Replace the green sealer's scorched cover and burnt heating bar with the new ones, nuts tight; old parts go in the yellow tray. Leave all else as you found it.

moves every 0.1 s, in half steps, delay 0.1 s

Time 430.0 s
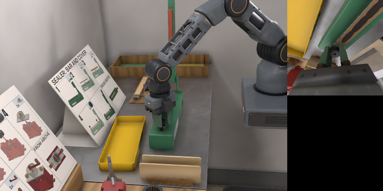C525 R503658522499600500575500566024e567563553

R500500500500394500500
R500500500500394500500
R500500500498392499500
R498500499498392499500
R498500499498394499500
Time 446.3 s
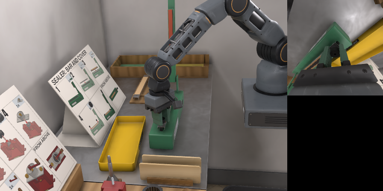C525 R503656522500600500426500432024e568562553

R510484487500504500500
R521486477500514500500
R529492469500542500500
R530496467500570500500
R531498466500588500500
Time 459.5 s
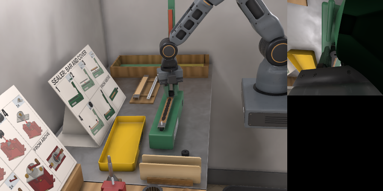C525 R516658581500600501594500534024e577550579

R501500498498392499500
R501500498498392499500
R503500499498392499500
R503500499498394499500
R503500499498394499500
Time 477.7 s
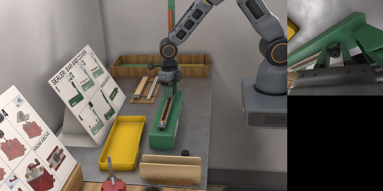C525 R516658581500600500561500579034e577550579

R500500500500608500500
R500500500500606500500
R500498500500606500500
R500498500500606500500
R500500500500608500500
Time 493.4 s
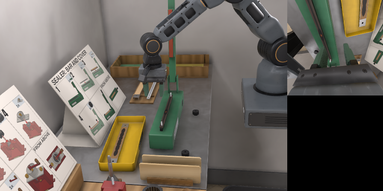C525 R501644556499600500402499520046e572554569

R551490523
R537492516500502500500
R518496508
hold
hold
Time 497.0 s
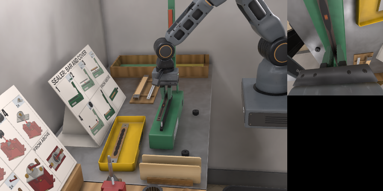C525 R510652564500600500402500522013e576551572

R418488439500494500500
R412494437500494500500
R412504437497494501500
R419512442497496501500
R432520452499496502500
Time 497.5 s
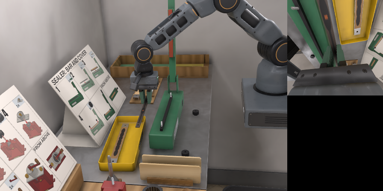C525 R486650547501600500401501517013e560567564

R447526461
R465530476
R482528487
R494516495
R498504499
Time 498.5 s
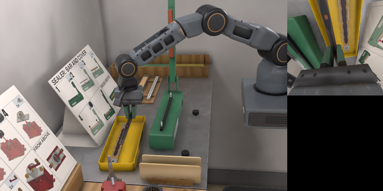C525 R476659540500600500401500515013e553579560

R502570501
R502570501
R500558500
R500542500
R500528500500500500513
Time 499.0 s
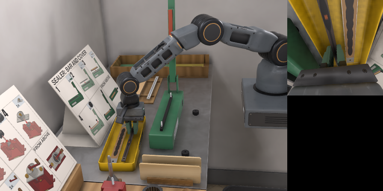C525 R476676540500600500401500515013e549588559

R500514500
hold
hold
hold
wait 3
R500480500
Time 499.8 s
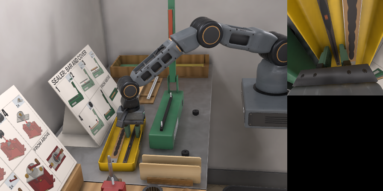C525 R476678540500600500401500515026e548589559

R500456500500500500520
R502426501
R507410503
R519408511
R537418521
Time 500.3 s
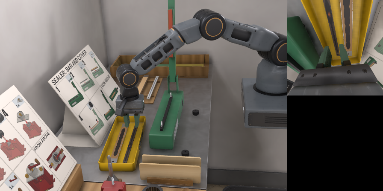C525 R476664540500600500401500515029e552581560

R563446535
R585472545
R601490554500502500500
R608496557
R612500559
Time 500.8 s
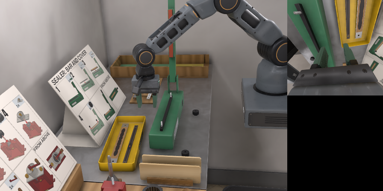C525 R495652549499600500401499516046e566560566

R610500558501502498500
R608500562
R602500570
R593500581
R584500590
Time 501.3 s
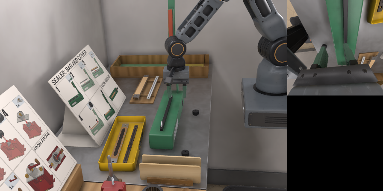C525 R524652566499600500401499517046e586545573

R571500602501502498500
R558500611
R542502617
R529500620500502500500
R514500625
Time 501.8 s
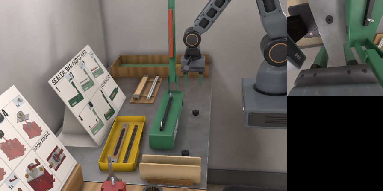C525 R541652593500600500402500518046e598541582

R499502624
R476502623
R455500616
R433502606
R417502597503502499500
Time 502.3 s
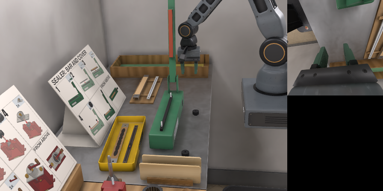C525 R539652625500600499402500518046e592544594

R404502587
R401502579
R401504574
R405508571
R418522560501502503500
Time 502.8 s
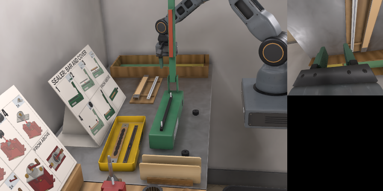C525 R515652647501600500402501519046e575559607

R438536545
R464540528
R483536514
R494524504
R497510501500500500500
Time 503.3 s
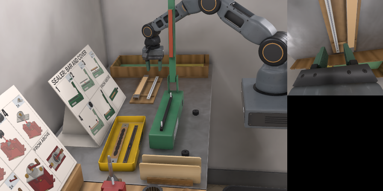C525 R502660657500600500402500520046e565574615

hold
hold
hold
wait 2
R499518497500500500484
R501538494
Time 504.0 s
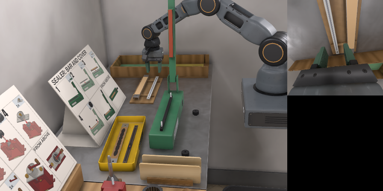C525 R501661657500600500402500520046e565574615

R501554494
R501560494
R500554496500502500500
R500540500
R499520502
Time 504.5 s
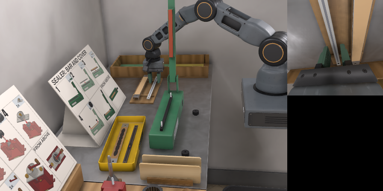C525 R501675656500600500402500521030e562580616

hold
hold
R501500498500500500470
hold
hold
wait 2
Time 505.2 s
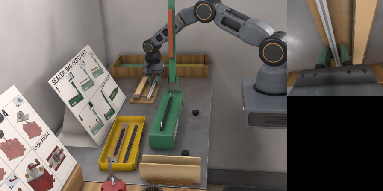C525 R501677656500600500402500521022e561582617

hold
hold
hold
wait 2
R500480500
R500456500
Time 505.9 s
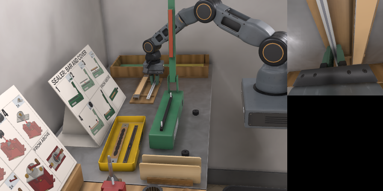C525 R501676656500600500402500521013e561582617

R502428501
R508412501
R526412505
R550426507
R578454511
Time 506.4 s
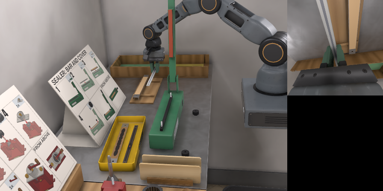C525 R504658656500600500402500521013e567571614

R601478514
R614492518500500500500
R620498516
R620500506
R615500492
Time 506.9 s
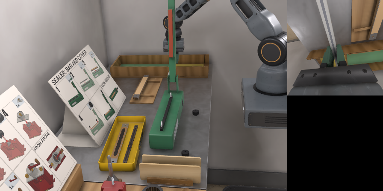C525 R530652660499600500402499521013e583556612

R593500467
R567500442
R535500413
R510500390
R488500381
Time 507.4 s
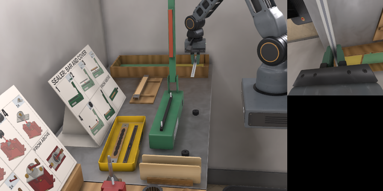C525 R552652645500600501402500521013e597544599

R478500378
R473500379
R471500378
R471500378
R473500379
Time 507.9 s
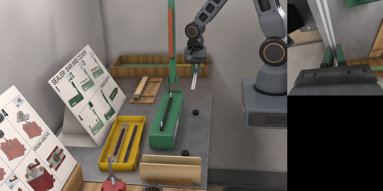C525 R547652616500600501402500521013e599541589

R471498378
R469500379498502499500
R461500382
R449500388
R431500404
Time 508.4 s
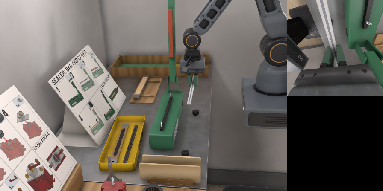C525 R539652584500600501402500522013e597541579

R416502423
R412504447
R415506469
R433512483
R455516489
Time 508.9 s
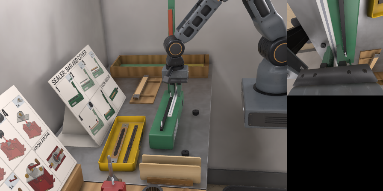C525 R518652567501600500402500522013e582547574

R476516494
R492512499
R497506501
hold
hold
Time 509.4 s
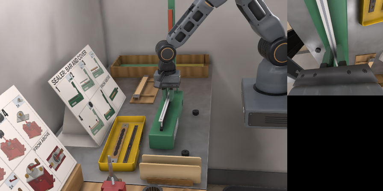C525 R512656565500600500402500522013e576551573

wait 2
R501500498
R501504498
R500508500
R500510500
R500510500
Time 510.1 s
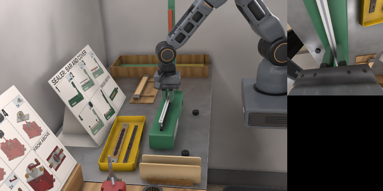C525 R512657565500600500402500522013e575551573

R501510503
R500510500
R500510500
R500510500
R500510500
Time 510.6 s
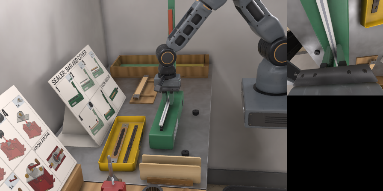C525 R512660565500600500402500522013e574552572

R500510500
R500512500
R500512500
R500508500
R500500500
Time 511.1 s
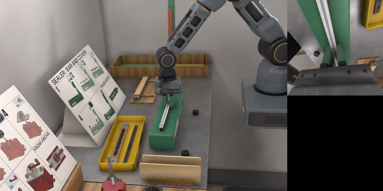C525 R512662565500600500402500522013e572553572

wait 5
R499500502500500500519
hold
hold
R500500500
hold
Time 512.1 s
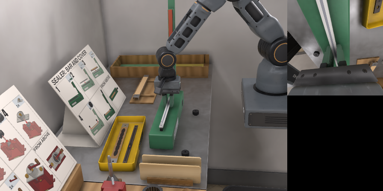C525 R512662565500600500402500522016e573553572

hold
hold
hold
R504480502
R512460503500500500518
R537452510
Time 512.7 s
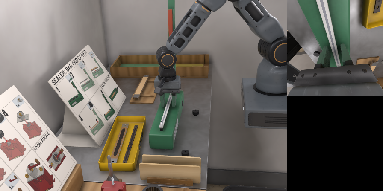C525 R512661565500600500402500522032e574553572

R563458517
R583472530
R593488546
R586498573
R568500598
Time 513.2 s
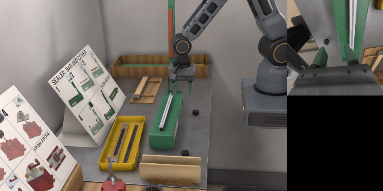C525 R532652573500600500402500522050e594542577

R552500615501498498500
R538500620
R524502623
R511502628
R488502626
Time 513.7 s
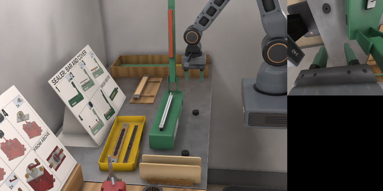C525 R543652601500600499402500521050e598541584

R465500622502500501500
R440500609
R420502600
R403502586
R394502575
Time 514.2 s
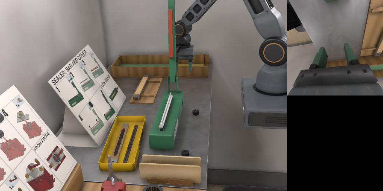C525 R532652631500600500402500521050e587547598

R390502569
R388502568
R391504567
R395506563
R410514554
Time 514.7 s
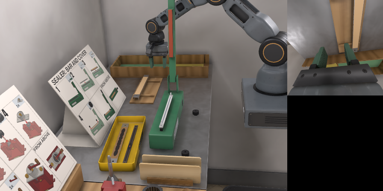C525 R504651650500600500402500521050e569566610

R428526542
R455534526
R476536514
R491522505
R497508501500498500500
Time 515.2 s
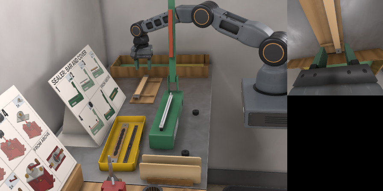C525 R488658660500600500402500521050e558588617

hold
hold
hold
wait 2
R499518497500500500492
R497540497500502500500
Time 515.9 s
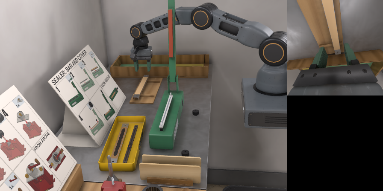C525 R488659660500600500402500520050e558588617

R498558495
R498566495
R499558497
R500542500
R500520500
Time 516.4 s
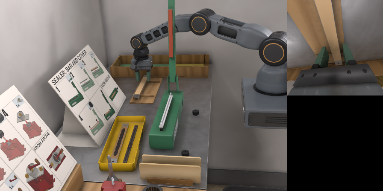C525 R488673659501600500402501521042e556595617

R500506500
hold
R500500500500500500460
R500500500500500500460
R500500500500500500460
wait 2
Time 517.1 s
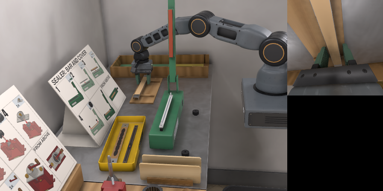C525 R488675659500600500402500521041e555597618

R500500500500500500468
hold
hold
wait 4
R500478500
R502452501
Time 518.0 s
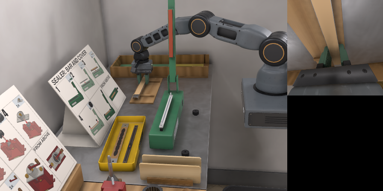C525 R488675659500600500402500521025e555597618

R506422501
R514406502
R536414503
R564434504
R593462507
